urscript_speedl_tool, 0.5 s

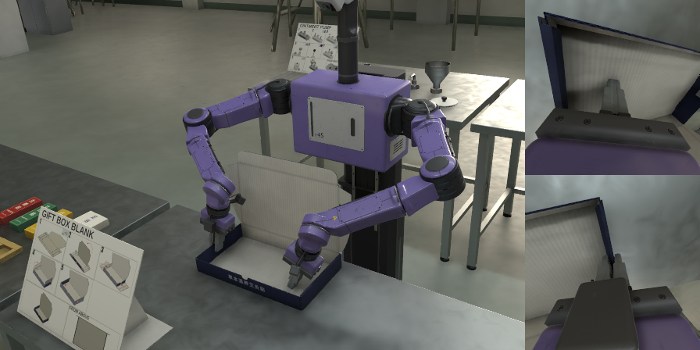R -215 934 1445, -16 98 11, -80 -19 56, 10. L 10 961 1271, -32 93 21, -76 -38 53, 0. Base. Camera 1776, -3 44 90, 100 8 0

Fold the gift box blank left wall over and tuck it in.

speedl(in_tool([0.001, 0.003, -0.004, 0.25, -0.01, 0.00]), a=5) # right
rq_move(242) # right
speedl(in_tool([0.000, 0.000, 0.000, 0.00, 0.00, 0.00]), a=5) # left
rq_move(255) # left
set_base([0.000, 0.000, 0.000])
